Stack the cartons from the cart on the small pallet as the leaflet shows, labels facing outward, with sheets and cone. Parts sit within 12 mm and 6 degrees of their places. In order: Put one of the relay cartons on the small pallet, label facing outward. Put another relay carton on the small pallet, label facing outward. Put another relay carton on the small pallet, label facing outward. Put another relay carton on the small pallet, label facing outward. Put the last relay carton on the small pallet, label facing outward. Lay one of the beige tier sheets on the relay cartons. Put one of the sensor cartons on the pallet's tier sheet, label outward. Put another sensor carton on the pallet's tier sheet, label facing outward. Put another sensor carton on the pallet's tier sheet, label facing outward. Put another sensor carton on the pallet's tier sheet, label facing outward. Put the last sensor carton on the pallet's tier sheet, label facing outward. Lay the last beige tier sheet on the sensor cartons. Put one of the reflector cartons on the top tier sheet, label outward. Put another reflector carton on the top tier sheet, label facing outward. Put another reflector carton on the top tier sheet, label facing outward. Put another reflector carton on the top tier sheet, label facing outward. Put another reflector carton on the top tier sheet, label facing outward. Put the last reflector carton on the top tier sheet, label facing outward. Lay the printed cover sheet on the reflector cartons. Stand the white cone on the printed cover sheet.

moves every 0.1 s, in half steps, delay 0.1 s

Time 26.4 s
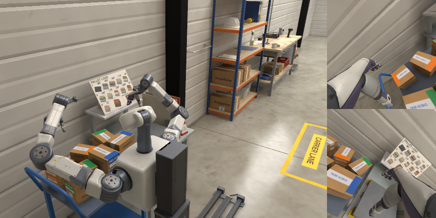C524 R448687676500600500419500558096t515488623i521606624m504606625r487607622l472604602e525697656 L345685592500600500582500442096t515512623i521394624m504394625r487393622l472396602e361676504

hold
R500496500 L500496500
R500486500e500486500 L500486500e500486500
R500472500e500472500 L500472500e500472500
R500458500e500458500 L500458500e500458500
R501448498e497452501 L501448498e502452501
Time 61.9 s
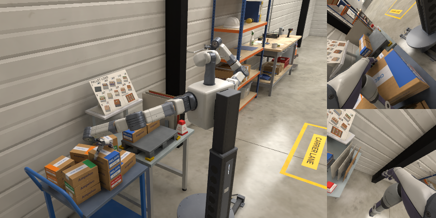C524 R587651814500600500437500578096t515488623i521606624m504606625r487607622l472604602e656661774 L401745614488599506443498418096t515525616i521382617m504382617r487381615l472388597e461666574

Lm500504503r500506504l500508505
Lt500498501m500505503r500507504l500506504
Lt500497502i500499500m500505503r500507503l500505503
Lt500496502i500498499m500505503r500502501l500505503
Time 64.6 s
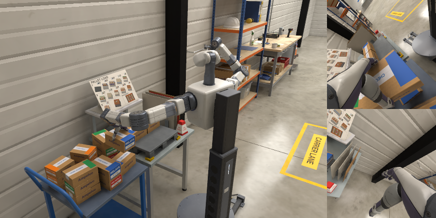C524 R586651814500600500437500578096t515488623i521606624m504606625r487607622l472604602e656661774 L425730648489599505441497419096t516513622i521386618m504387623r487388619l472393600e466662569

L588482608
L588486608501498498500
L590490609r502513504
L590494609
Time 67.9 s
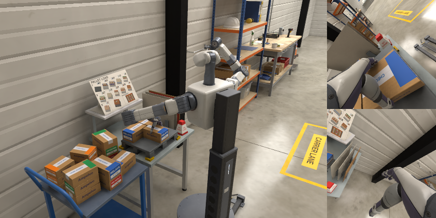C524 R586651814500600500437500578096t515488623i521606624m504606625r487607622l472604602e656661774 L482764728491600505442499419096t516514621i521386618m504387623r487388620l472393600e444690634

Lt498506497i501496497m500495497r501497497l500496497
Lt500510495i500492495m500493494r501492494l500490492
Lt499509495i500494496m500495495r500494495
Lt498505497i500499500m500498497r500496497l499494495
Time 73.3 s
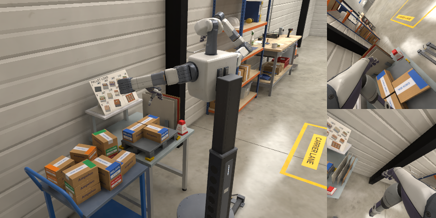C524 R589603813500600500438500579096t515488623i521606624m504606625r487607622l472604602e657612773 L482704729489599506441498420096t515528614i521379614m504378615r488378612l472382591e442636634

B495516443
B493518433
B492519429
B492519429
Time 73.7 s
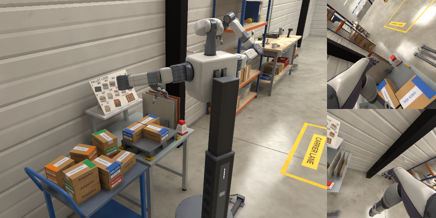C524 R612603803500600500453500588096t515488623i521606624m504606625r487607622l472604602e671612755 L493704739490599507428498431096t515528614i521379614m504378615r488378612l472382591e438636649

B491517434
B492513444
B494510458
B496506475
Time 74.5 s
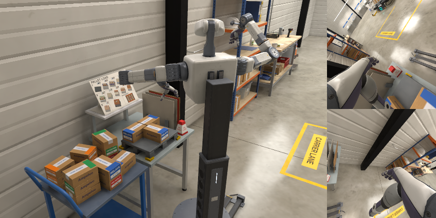C524 R639602785500600500472500596096t515488623i521606624m504606625r487607622l472604602e688612722 L509704747492599509415498447096t515528614i521379614m504378615r488378612l472382591e437636674

hold
hold
hold
hold
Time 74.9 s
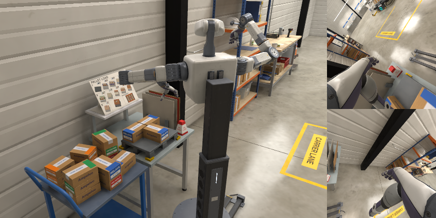C524 R639602785500600500472500596096t515488623i521606624m504606625r487607622l472604602e688612722 L509704747492599509415498447096t515528614i521379614m504378615r488378612l472382591e437636674

hold
L488512485500490500500
L472526466500480500500
L453546443500466500500
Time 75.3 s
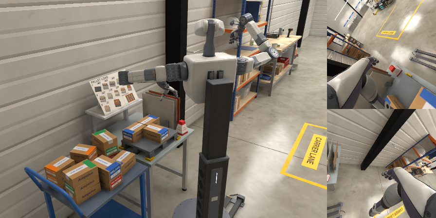C524 R639603786500600500472500596096t515488623i521606624m504606625r487607622l472604602e688612722 L508705745491599509417498444096t515528614i521379614m504378615r488378612l472382591e436636673

L439556427500456500500
L430564415500450500500
L426568410500446500500
L426568410500444500500
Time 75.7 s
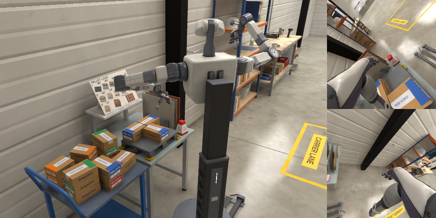C524 R639602785500600500472500596096t515488623i521606624m504606625r487607622l472604602e688612722 L495716731489599506438498422096t515528614i521379614m504378615r488378612l472382591e432640656

L428566411500444500500
L426564410500444500500
L423566408500442500500
L423564408500442500500
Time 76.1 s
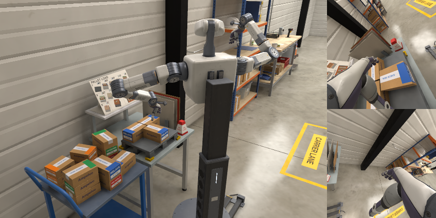C524 R639603786500600500472500596096t515488623i521606624m504606625r487607622l472604602e688612722 L481729712488599502472498404096t515528614i521379614m504378615r488378612l472382591e430641636

L422562410500442500500
L422560410499442502500
L420558409499442502500
L422558405500442500500e502490478
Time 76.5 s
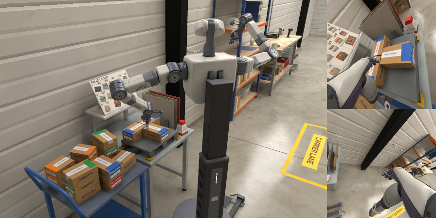C524 R639602785500600500472500596096t515488623i521606624m504606625r487607622l472604602e688612722 L465742694488599497511498401096t515528614i521379614m504378615r488378612l472382591e431639625

L423556403500442500500
L423556403500442500500
L421556402499440502500
L417556407499440502500
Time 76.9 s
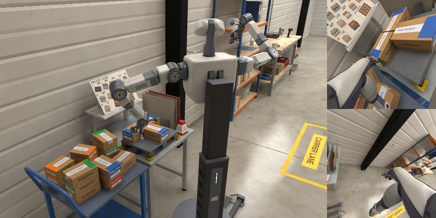C524 R639602786500600500472500596096t515488623i521606624m504606625r487607622l472604602e688612722 L450753675491599493549498413096t515528614i521379614m504378615r488378612l472382591e432638620

L411552415500442500500
L404550427500444500500
L406548440500448500500
L423544457499460502500
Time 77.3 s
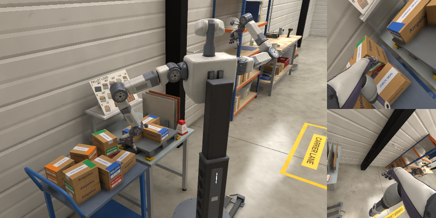C524 R639602785500600500472500596096t515488623i521606624m504606625r487607622l472604602e688612722 L432763658494599490579498438096t515528614i521379614m504378615r488378612l472382591e433640618

L444536473499472502500
L471522487500484500500
L489508495
hold
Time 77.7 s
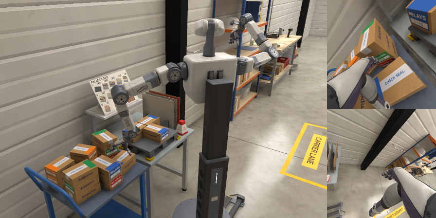C524 R639602786500600500472500596096t515488623i521606624m504606625r487607622l472604602e688612722 L422769653496599489588498453096t515528614i521379614m504378615r488378612l472382591e434645618

hold
hold
hold
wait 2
L500522500
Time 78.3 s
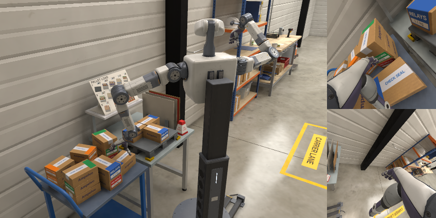C524 R639602786500600500472500596096t515488623i521606624m504606625r487607622l472604602e688612722 L422769653496599489588498453096t515528614i521379614m504378615r488378612l472382591e434645618

L500544500497500501500e510538513
L503556499e516548517
L499550502
L500546500
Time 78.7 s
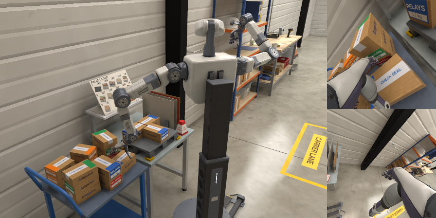C524 R639602785500600500472500596096t515488623i521606624m504606625r487607622l472604602e688612722 L422777653496599488588498453096t515528614i521379614m504378615r488378612l472382591e436651620

L500542500
L501526498
hold
hold
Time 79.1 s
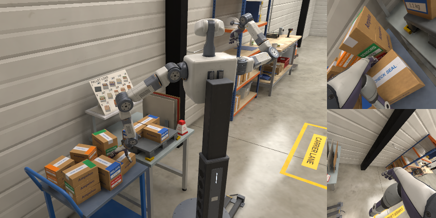C524 R639602785500600500472500596096t515488623i521606624m504606625r487607622l472604602e688612722 L422784653496599488588498453096t515528614i521379614m504378615r488378612l472382591e439658622

L500500500t500497503i500504504m500506504r500506504l500505505
Lt500495504
Li500505504r500506504l500505505
Lt501497501i500508505m500505503r500506504l500505504
Lt501503498i500503501m500505503r500506503l500505504
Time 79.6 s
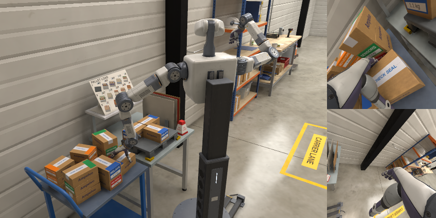C524 R639602786500600500472500596096t515488623i521606624m504606625r487607622l472604602e688612722 L422784653496599488588498453096t514524617i521382618m504383619r488383616l472387596e439658622

Lt500504497m500505503r500506503l500508506
Lm500505503r500506503l500508505
Lm500505502
Lm500505502r500499500l500503502
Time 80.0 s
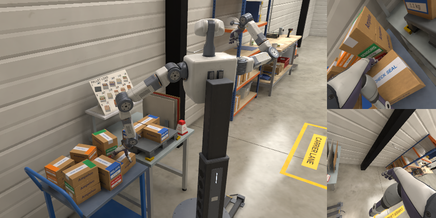C524 R639603786500600500472500596096t515488623i521606624m504606625r487607622l472604602e688612722 L422784653496599488588498453096t515527615i521384618m504389623r488389620l472395602e439658622

Lt500489505i500506502m500503500r500502501l500498499
Lt501477509i499513505m500506501r500505501
Lt502467510i499518506m500510501r500506502
Lm500511501r500507502
Lt502472506i500519506m500514503l500501501
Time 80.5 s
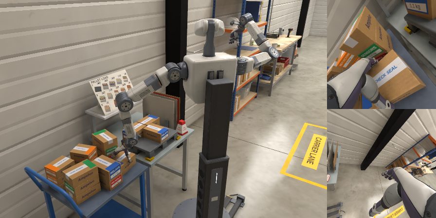C524 R639602786500600500472500596096t515488623i521606624m504606625r487607622l472604602e688612722 L422784653495599488588498453096t514519619i521388620m504390623r488390620l472395602e439658622

Lr500508502
Lm500515502
Li499520506
hold
L502500501
L502496501t501475504
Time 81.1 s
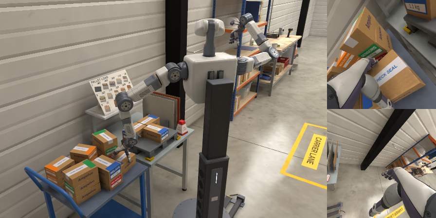C524 R639603785500600500472500596096t515488623i521606624m504606625r487607622l472604602e688612722 L422784653496599488588498452096t515517620i521387620m504390624r488390620l472396602e439657622

L501484503
L501466503
L506446506501490503500t496476504i500522506m500516502r500509502
L515434509501478503500t492477503r501509502
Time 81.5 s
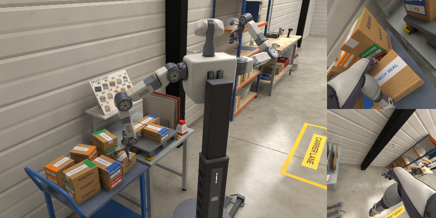C524 R638602786500600500472500596096t515488623i521606624m504606625r487607622l472604602e688612722 L423782653497599488588497453096t520516621i521387619m504390624r487390620l472396602e438656621

L530420521502464501500
L536410529500452500500t491477503i500520506m502517502
L542406535500444500500
L548410541498438499500t491478503
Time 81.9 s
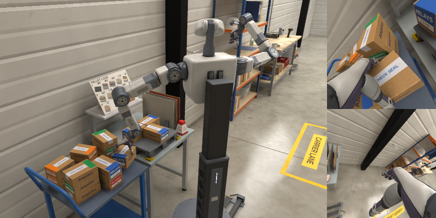C524 R638602785500600500472500596096t515488623i521606624m504606625r487607622l472604602e688612722 L427768656498599488596498473096t518516621i521388620m504389624r487390620l472396602e434647620

L552416549500436500500e496500526
L560430558498436499500e502522534
L569448568498436499500t492479503r501511503e511546544
L576460579500434500500e520566555
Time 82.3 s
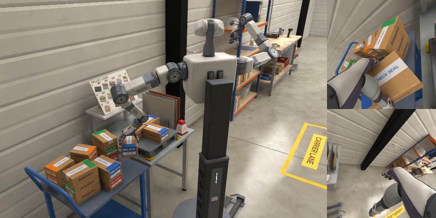C524 R638602786500600500472500596096t515488623i521606624m504606625r487607622l472604602e687612722 L437753665504599488599498515096t515516621i522388620m504389624r488389620l472396602e433646624

L579466586500436500500e527574566
L582468592500434500500t494479503r501511503e534576575
L574464593500438500500e537568577
L562460590500446500500e537554574
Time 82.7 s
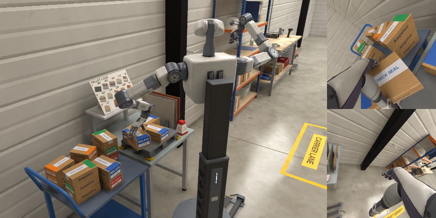C524 R638602786500600500472500596096t515488623i521606624m504606625r487607622l472604602e687612722 L453747681508599491582498557096t514517621i522389620m504390624r488390620l472396602e438660635

L543458578500458500500t495480503r500512503e531536564
L528464562500470500500e522522551
L515474540501480498500e514512534
L507484519e505504515
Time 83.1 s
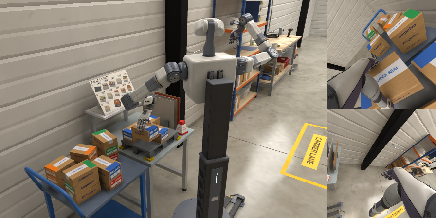C524 R639602786500600500472500596096t515488623i521606624m504606625r487607622l472604602e688612722 L462740697511599493561499579096t514517621i522389620m504390624r488390620l472396602e445668648

Le500500504
Lt496481503m501517502
hold
L500496500
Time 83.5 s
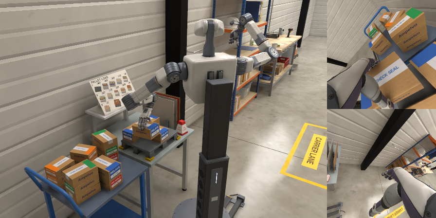C524 R638603786500600500472500596096t515488623i521606624m504606625r487607622l472604602e687613722 L463739699512599494558498582096t514517621i522389620m504390624r488390620l472396602e445669650

L500512500501500503500
L499532502t496480503r501513503
L501550503502500504500
L500556504502500504500
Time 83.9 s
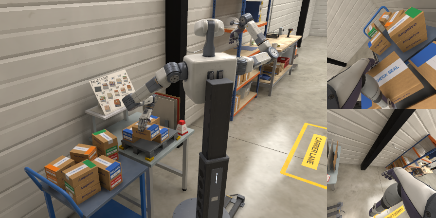C524 R639602786500600500472500596096t515488623i521606624m504606625r487607622l472604602e687612722 L463743699510599495558498582096t515517621i522389620m504390624r488390620l472396602e446670650

L500558504504500505500
L498558503504500505500
L499550502e519516512
L502540501502500504500e516512512
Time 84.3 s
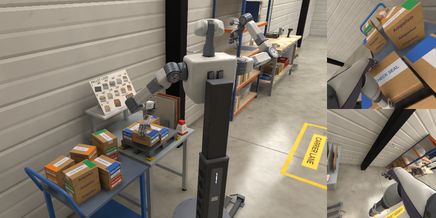C524 R638602786500600500472500596096t515488623i521606624m504606625r487607622l472604602e687612722 L462756700508600497558498582096t516517621i522388620m504390624r488390620l472396602e451675652

L499528502e511508509
L500528500t498484504i499515505m501513502r501509502e510508506
L500516500t498495501i500505502m500504501r500503501
Lt500501499i501499499m500499499r500499499l500499499
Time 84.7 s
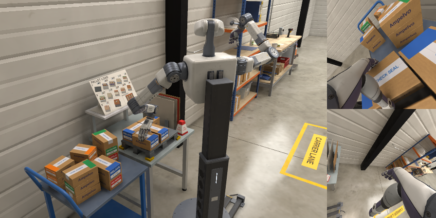C524 R639602786500600500472500596096t515488623i521606624m504606625r487607622l472604602e688612722 L462764701506600497558499582096t516517621i521388620m504390624r488390620l472396602e454678654

Lt500502498i501497498m500497498r500497498l500497498
Lt499504497i500497497m500496497r500496497l500495496
Ll500496497
Li500498499
